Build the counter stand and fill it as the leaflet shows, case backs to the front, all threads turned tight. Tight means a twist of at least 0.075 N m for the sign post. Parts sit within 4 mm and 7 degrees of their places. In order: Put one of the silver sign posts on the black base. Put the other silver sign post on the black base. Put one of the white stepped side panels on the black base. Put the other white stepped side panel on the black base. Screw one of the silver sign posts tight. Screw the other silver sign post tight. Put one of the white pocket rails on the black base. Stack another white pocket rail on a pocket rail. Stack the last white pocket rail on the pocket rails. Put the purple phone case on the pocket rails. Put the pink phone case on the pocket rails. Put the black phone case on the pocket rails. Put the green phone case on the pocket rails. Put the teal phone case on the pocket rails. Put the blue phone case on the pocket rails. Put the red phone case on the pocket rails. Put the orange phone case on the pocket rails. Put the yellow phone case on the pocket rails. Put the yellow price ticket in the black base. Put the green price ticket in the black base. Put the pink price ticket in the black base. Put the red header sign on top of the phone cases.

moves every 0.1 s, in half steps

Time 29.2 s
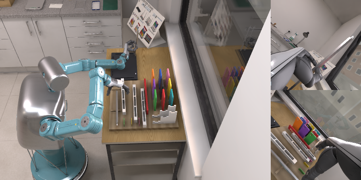C549 R466797507500600500598500518096t515488623i521606624m504606625e437772432 L497823660590487542544525414001t519467607i519444607m506459565e395842619

L488496520482500492500e495508498
L488498520482500492500e496506497
L490500519481500490500e498506497
L492500518483500491500e499506498
L495502512490500494500e500508496
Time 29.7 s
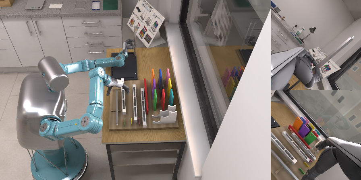C549 R466797507500600500598500518096t515488623i521606624m504606625e437772432 L494823665589487544545507411001t518467607i519444607m506459565e394844619

L499502503e502508495
Le502506495
hold
hold
hold
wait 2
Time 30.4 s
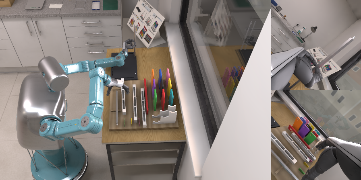C549 R466797507500600500598500518096t515488623i521606624m504606625e437772432 L494823666589487544545505411001t518467607i519444607m506459565e394845618

hold
L500502500
L498504501499502498500
L498504501499514498500e481514504
L501502502499526498500e469520510
L499502503500530500500e462518514
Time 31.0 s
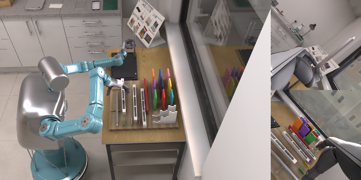C549 R466797507500600500598500518096t515488623i521606624m504606625e437772432 L494823666592486536537504407001t518467607i519444607m506459565e390848619

L499502503500532500500e463514516
L501502502500532500500e465512515
L501502502500532500500e468508513
L501502502500532500500e471504514
L499502503500532500500e473500513
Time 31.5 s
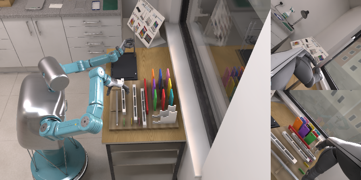C549 R466797507500600500598500518096t515488623i521606624m504606625e437772432 L494824665598486511512504401001t518467607i519444607m506459565e382850623

L501502502500532500500
L501502502500532500500e481490515
L501502502500532500500
L501502502500530500500
L500500500500518500500
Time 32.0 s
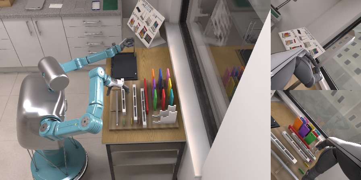C549 R466797507500600500598500518096t515488623i521606624m504606625e437772432 L494824665597486480480505402001t518467607i519444607m506459565e377846627

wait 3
L500502500t500497499i501504498m500501501
Lt500501500i500501500m500500499
Li500499500m500499500
Lt500502500i500498500m500499500
Lt500503500i500497499
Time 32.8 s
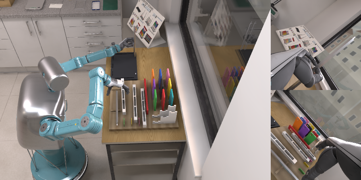C549 R466797507500600500598500518096t515488623i521606624m504606625e437772432 L494824665596486477478504403003t518468607i519442608m506458565e377846628

Lt500503501i500497500
L500498500t499506500i499492500m500500503
Lt499503500m501499506
Lt499502499i499494500m501499506
Lm500499505
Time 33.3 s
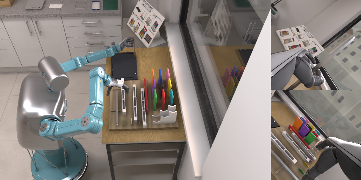C549 R466797507500600500598500518096t515488623i521606624m504606625e437772432 L494824665596486477478504403013t518474607i518433607m506457571e377846628

Lm500499503
Lm500499502
hold
Lm500500501
Lm500500501
L497500499
L484502504e485508502
L468504509e472512504
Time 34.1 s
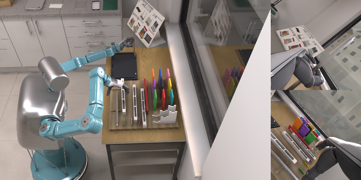C549 R466797507500600500598500518096t515488623i521606624m504606625e437772432 L493824665596486478478504403014t517474607i517433607m506457574e375846628

L458508512e462514505
L456506511e458512507
L460506511e463510504
L470504508e471508502
L482502505e485504502
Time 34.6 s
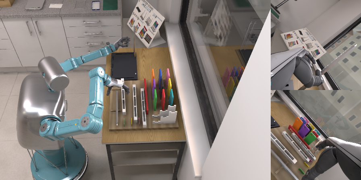C549 R466797507500600500598500518096t515488623i521606624m504606625e437772432 L483825667596486478478505403014t517474607i517433607m506457574e366849629

L494502501e494502501
hold
hold
hold
R500498500 L500498500
R498492501e502500503 L500490500e503494496
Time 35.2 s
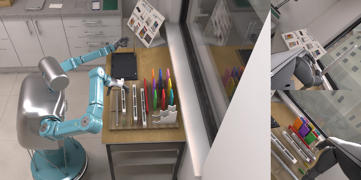C549 R466797507500600500598500518096t515488623i521606624m504606625e437772432 L482825667596486478478504403014t517474607i517433607m506457574e365849629

R497482499e503498505 L500480500e503488494
R497472499e500490504 L497472499e504480491
R499466498e496482505 L497466499e501470490
R497460499499500498500e494474506 L498458501502500499500e503460489
R497452499e492470507 L500452500e504454491
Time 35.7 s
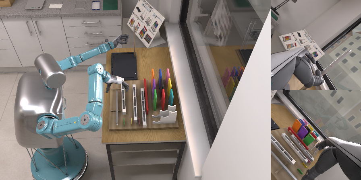C549 R465789506501600500598499518096t515488623i521606624m504606625e437768434 L482817667596485477478505403014t517474607i517433607m506457574e366843627

R500446500e489466509 L500446500e503450494
R500446500e489464509 L499446498e502450495
R500454500e490464506 L500452500e502452495
R500458500e489466504 L500458500e502454495
R500462500e490468503 L500462500e501456493
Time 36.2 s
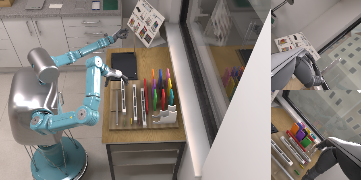C549 R465776506501600500598499518096t515488623i521606624m504606625e434759436 L481804667596485477478505403014t517474607i517433607m506457574e367830626

R500460500e490466503 L500460500e501454493
R500460500e490466503 L500460500e502454492
R501458502e490466506 L500458500e502452495
R501458502e491466505 L500460500e502452495
R500460500e490466503 L500460500e501452493
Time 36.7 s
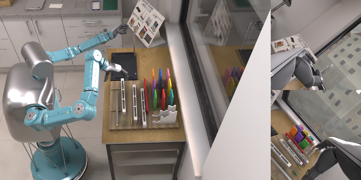C549 R465765507501600500598499518096t515488623i521606624m504606625e431750437 L481793667596485477478505403014t517474607i517433607m506457574e367818624

R499458498e490464503 L500458500e502450495
R500458500e490464503 L500458500e502450495
R501458502e490464503 L500460500e502450495
R501458502e490464503 L500458500e502448495
R500454500e490462503 L500454500e502446495
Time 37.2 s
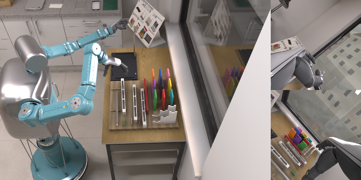C549 R465754507501600500598499518096t515488623i521606624m504606625e428740439 L481782667596485477478505403014t517474607i517433607m506457574e367804622

R502454499e491460505 L500454500e502444495
R502456499e491460505 L500454500e503444496
R500456500e491462505 L502456499e503444496
R500456500e491462505 L503458501e503446496
R501460502e493464504 L500460500e503450496
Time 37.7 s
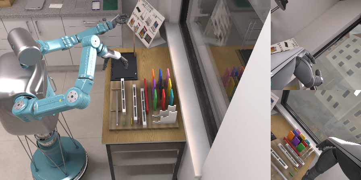C549 R465742506501600500598499518096t515488623i521606624m504606625e426730440 L482770667596485477478505403014t517474607i517433607m506457574e368790621

R503460501e494466506 L500458500e501448497
R500460500e494466506 L500460500e501448497
R500460500e493464504 L500460500e503448496
R500458500e494464506 L500460500e503446496
R503454501e495462507 L502456499e501442497
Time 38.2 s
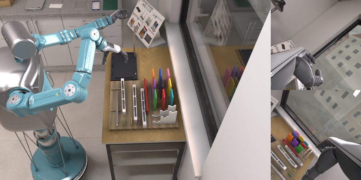C549 R466731506501600500598499518096t515488623i521606624m504606625e424721441 L482760667596485477478505403014t517474607i517433607m506457574e368776620

R502456499501500502500e495464507 L501456502498500501500e502440499
R502460499e497468506 L501460502e502444499
R500468500e498472505 L500466500e501448497
R501474502e498478505 L502476499e503456496
R501482502e499490507 L500484500e502470499
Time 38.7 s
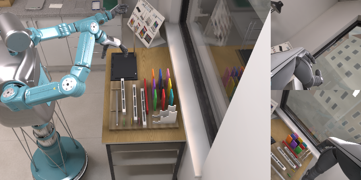C549 R466722507500600500598500518096t515488623i521606624m504606625e423713443 L482750667596485477478504403014t517474607i517433607m506457574e369762619

Re502502508 L501492502e502486499
L501496502
hold
hold
L500500496501500502500i500499500
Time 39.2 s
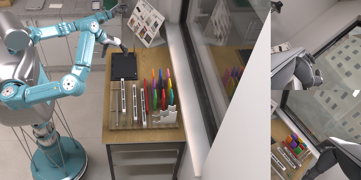C549 R466721507500600500598500518096t515488623i521606624m504606625e424713444 L482749667596486477478504403014t517474607i517433607m506457574e369761619

L495504478507498508500t499506501i499494500
L486510462512494514500t498511502i498489501
L474514448519490522500t497514508i498485509
L466516439522488527500t498515513i498483517
L461516435524486528500t501518515i499482515
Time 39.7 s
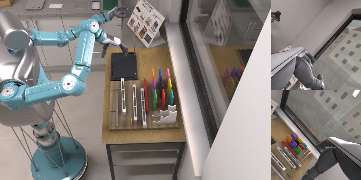C549 R466721507500600500598500518096t515488623i521606624m504606625e424713444 L478753657598503482482513403037t515488615i515415618m506457574e365777611

L463516434524486528500t500519510i500485508e477558458
L466518430524486528500t503515504i501489501e476546465
L467518424524488528500t500507500
L467520420523492529500t499503499
L469526419524496530500
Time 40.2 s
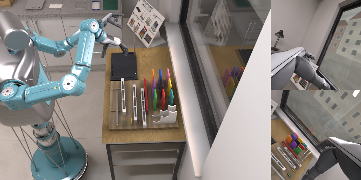C549 R466721507500600500598500518096t515488623i521606624m504606625e424713444 L468759639595531498488530405065t516508624i515400625m506457574e359790601

L476536415526498531500t499501500
L481546412526500531500
L486556409524504530500e484520479
L491562409522506531500e486516483
L492564408525506532500e492516477
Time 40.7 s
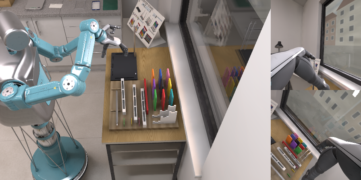C549 R466721507500600500598500518096t515488623i521606624m504606625e424713444 L463773617583555507477546414066t515509624i515400625m506457574e354796595

L491564409525504532500e497516470
L492566408524506530500e499516469
L492568408522508531500e501514470
L492568408520512532500
L491566409520514532500
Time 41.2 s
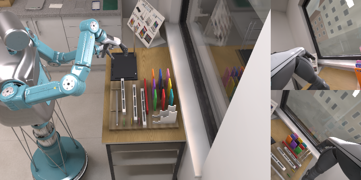C549 R466721507500600500598500518096t515488623i521606624m504606625e424713444 L460791593565574516458553427066t515509624i515400625m506457574e354800587

L491568409519516530500
L492568411518518531500
L493566410516520532500e511502475
L494566412513520532500e519496485
L494564414512522530500e519494485
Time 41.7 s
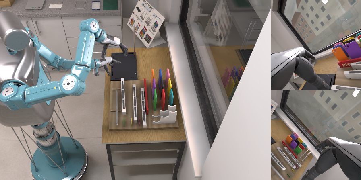C549 R466721507500600500598500518096t515488623i521606624m504606625e424713444 L457809570545587520433548444066t515509624i515400625m506457574e356801579

L492564415512524530500e525490491
L491562418512524530500e530490488
L493562422510524531500e526494476
L493560422508524530500e523496464
L493558422508526530500
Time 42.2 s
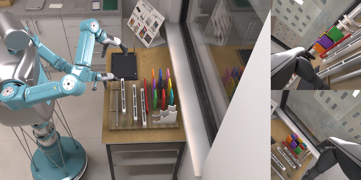C549 R466721507500600500598500518096t515488623i521606624m504606625e424713444 L455826549525594522412531465066t515509624i515400625m506457574e363799574

L492556424508526530500
L493556426507526528500
L494554428505526529500
L495554429505526529500
L496542440504522523500e531480469
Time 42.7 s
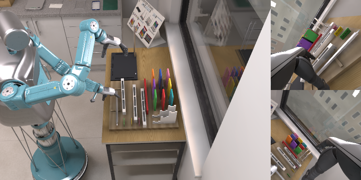C549 R466721507500600500598500518096t515488623i521606624m504606625e424713444 L452840530504597525401507488066t515509624i515400625m506457574e370797562

L495532457503516517500e531480485
L497516479500508509500e520486496
hold
hold
L500500500
hold
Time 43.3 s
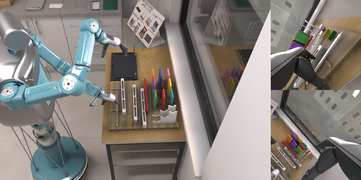C549 R466721507500600500598500518096t515488623i521606624m504606625e424713444 L451845524499597526400500496066t515509624i515400625m506457574e374794560

hold
hold
L500518500e505496502
L500536500e511492503
L500546500e513492502
L497544499e510494501
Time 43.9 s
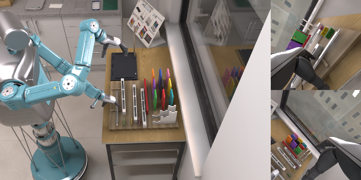C549 R466721507500600500598500518096t515488623i521606624m504606625e424713444 L451851524498597526400500495066t515509624i515400625m506457574e375792560

L487528501500500500500e499502507
L475508500
L474490498
L484476500
L496466500
